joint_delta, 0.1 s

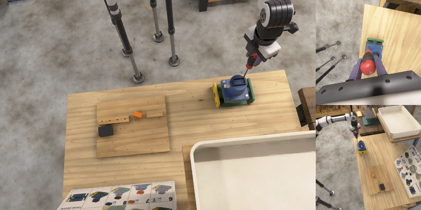R joints -58 108 91 80 73 92 -113, 797 171 237, 1 1 -100, 100 2 1, 33. Torso joints 670. Base. Camera 1072 -254 995, -34 6 -94, 43 90 -9

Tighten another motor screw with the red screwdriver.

R497479479504522512818490 B500500500
